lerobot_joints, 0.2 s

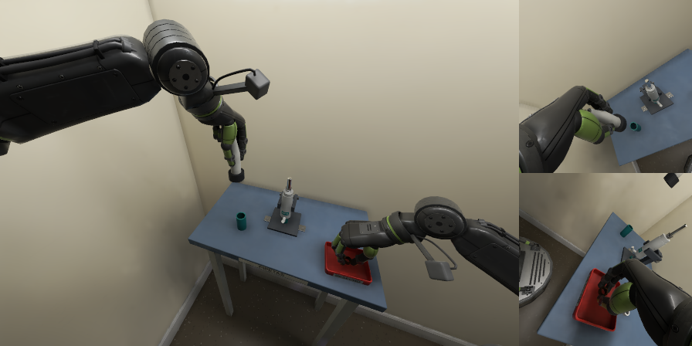R joints -37 68 43 134 96 -71 -27, 294 -306 38, 0 0 -100, 58 82 0, 10, tips 15 34 124, 24 59 125, 6 58 125, -10 43 56, -22 42 51. L joints 120 18 -86 91 92 -76 48, 468 -47 285, 0 0 -100, -86 51 0, 16, tips 15 -30 124, 24 -61 126, 6 -61 125, -10 -43 56, -22 -42 50. Torso joints 300. Base. Camera 107 -22 486, 80 -19 -57, -23 -97 0
{"right_j1.pos": -37.4, "right_j2.pos": 67.8, "right_j3.pos": 43.1, "right_j4.pos": 134.5, "right_j5.pos": 95.9, "right_j6.pos": -71.3, "right_j7.pos": -26.6, "right_grip.pos": 10, "right_thumb_x.pos": 14.8, "right_thumb_y.pos": 33.7, "right_thumb_z.pos": 123.9, "right_index_x.pos": 24.3, "right_index_y.pos": 59.1, "right_index_z.pos": 125.1, "right_middle_x.pos": 6.0, "right_middle_y.pos": 57.8, "right_middle_z.pos": 124.9, "right_ring_x.pos": -10.3, "right_ring_y.pos": 42.7, "right_ring_z.pos": 56.0, "right_little_x.pos": -22.1, "right_little_y.pos": 41.9, "right_little_z.pos": 50.7, "left_j1.pos": 119.8, "left_j2.pos": 17.5, "left_j3.pos": -86.0, "left_j4.pos": 91.2, "left_j5.pos": 92.1, "left_j6.pos": -75.9, "left_j7.pos": 48.0, "left_grip.pos": 17, "left_thumb_x.pos": 15.3, "left_thumb_y.pos": -30.1, "left_thumb_z.pos": 124.0, "left_index_x.pos": 24.3, "left_index_y.pos": -61.2, "left_index_z.pos": 125.8, "left_middle_x.pos": 6.3, "left_middle_y.pos": -61.4, "left_middle_z.pos": 125.1, "left_ring_x.pos": -9.9, "left_ring_y.pos": -42.7, "left_ring_z.pos": 55.8, "left_little_x.pos": -21.7, "left_little_y.pos": -41.8, "left_little_z.pos": 50.5, "t1.pos": 299.7, "forward.pos": 0.0, "left.pos": 0.0, "turn_left.pos": 0.0}

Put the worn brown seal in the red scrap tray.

{"right_j1.pos": -38.0, "right_j2.pos": 67.1, "right_j3.pos": 40.9, "right_j4.pos": 134.2, "right_j5.pos": 94.1, "right_j6.pos": -69.7, "right_j7.pos": -27.8, "right_grip.pos": 0, "right_thumb_x.pos": 15.8, "right_thumb_y.pos": 50.1, "right_thumb_z.pos": 118.6, "right_index_x.pos": 22.1, "right_index_y.pos": 49.6, "right_index_z.pos": 121.7, "right_middle_x.pos": 5.7, "right_middle_y.pos": 49.8, "right_middle_z.pos": 121.2, "right_ring_x.pos": -10.4, "right_ring_y.pos": 43.0, "right_ring_z.pos": 56.0, "right_little_x.pos": -21.7, "right_little_y.pos": 41.9, "right_little_z.pos": 50.6, "left_j1.pos": 119.9, "left_j2.pos": 17.5, "left_j3.pos": -86.0, "left_j4.pos": 91.2, "left_j5.pos": 92.2, "left_j6.pos": -75.9, "left_j7.pos": 48.0, "left_grip.pos": 1, "left_thumb_x.pos": 19.1, "left_thumb_y.pos": -56.0, "left_thumb_z.pos": 114.8, "left_index_x.pos": 20.7, "left_index_y.pos": -45.3, "left_index_z.pos": 119.8, "left_middle_x.pos": 5.7, "left_middle_y.pos": -49.7, "left_middle_z.pos": 119.9, "left_ring_x.pos": -10.0, "left_ring_y.pos": -43.0, "left_ring_z.pos": 55.7, "left_little_x.pos": -21.3, "left_little_y.pos": -41.8, "left_little_z.pos": 50.4, "t1.pos": 299.7, "forward.pos": -0.1, "left.pos": 0.1, "turn_left.pos": 0.0}
